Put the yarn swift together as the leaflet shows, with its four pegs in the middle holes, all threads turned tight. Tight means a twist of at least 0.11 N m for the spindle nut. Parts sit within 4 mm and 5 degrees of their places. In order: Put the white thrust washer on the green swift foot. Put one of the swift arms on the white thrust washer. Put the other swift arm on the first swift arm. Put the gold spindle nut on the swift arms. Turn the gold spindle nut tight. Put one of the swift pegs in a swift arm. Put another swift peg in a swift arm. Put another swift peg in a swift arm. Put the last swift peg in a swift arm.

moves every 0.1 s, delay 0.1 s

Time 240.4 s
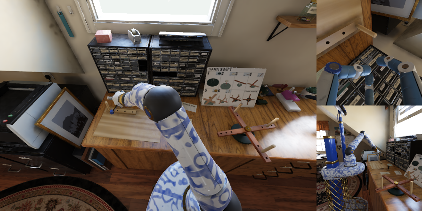C551 R426651389447561559464421550021t500495631i522512646m478512646e496560301

R465523497505496500500
R475515497504497500500
R487507498
R495503499
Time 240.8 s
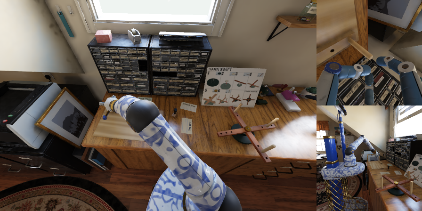C551 R411661389444558559461419543021t500495631i522512646m478512646e484572300

hold
hold
R498508505
R496515511
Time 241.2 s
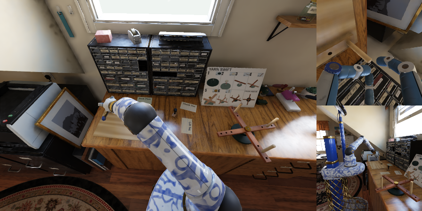C551 R410661388444558559461418542021t500495631i522512646m478512646e483573300

R495516512
R495511509
R494509507
R494507507
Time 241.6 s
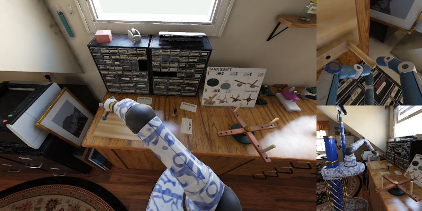C551 R408667393444558559461418542021t500495631i522512646m478512646e482580304

R497505505
R499501502
hold
hold
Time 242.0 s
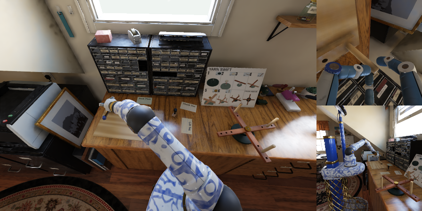C551 R406670395444558559461418542021t500495631i522512646m478512646e482584306

hold
Ri496498501m504498501
Ri495497500m505497500
Ri494497499m506497499
Ri493496498m507496498
Ri493496498m507496498
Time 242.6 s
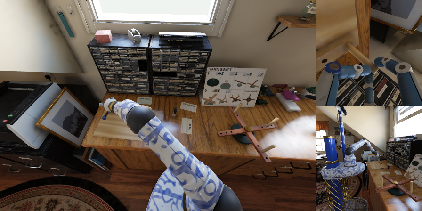C551 R406669395444558559461418542014t500495631i517510647m482510647e482584306

Ri494496498m506496498
Ri493496498m506496498
Rm507497498
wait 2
R500492500
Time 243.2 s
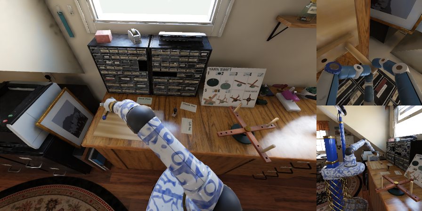C551 R406669395444557560461418542008t500495631i514507646m486507646e482584306

R500483500i493498497
R501477500
R504477500
R513479503500501500500
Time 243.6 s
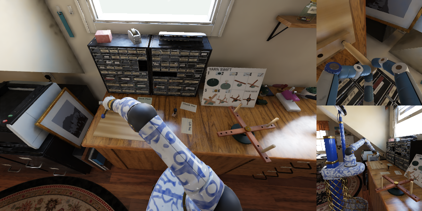C551 R406664395444557560461418542007t500495631i514506646m486506646e483580305

R523481504499502499500
R535481507499504499500
R545480509499504499500
R550480510498505499500
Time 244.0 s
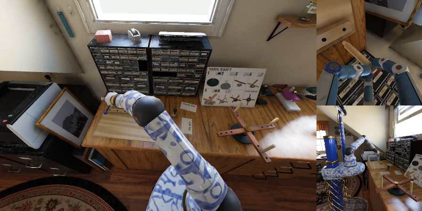C551 R416655396446558561462419544007t500495631i514506646m486506646e489571305

R551480510498505499500
R551482508498505499500
R552483506498505499500
R553485502498505499500
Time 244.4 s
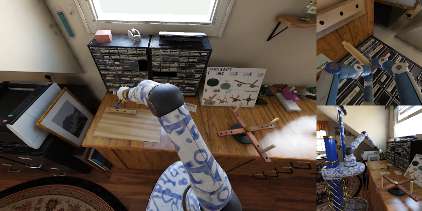C551 R437647400451560563464420548007t500495631i514506646m486506646e502559305

R553486499499505499500e525477490
R555488495499506499500
R554491492499506499500
R554494489498505499500
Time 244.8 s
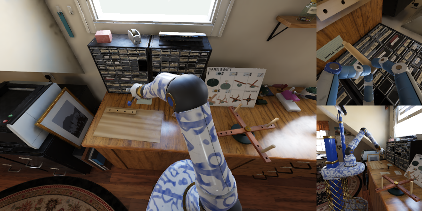C551 R460641399457561566468421552007t500495631i514506646m486506646e514550301

R553495487499505499500
R554496484499505499500
R552498481499505499500
R552500480499505499500
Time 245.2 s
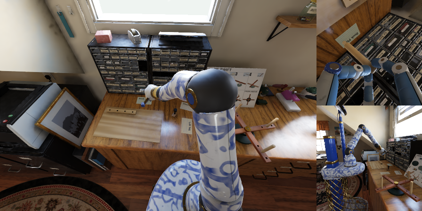C551 R482639393462563568471422555007t500495631i514506646m486506646e523542295

R551500480499505499500
R552500480499505499500
R552501479499505499500
R552501478499505499500
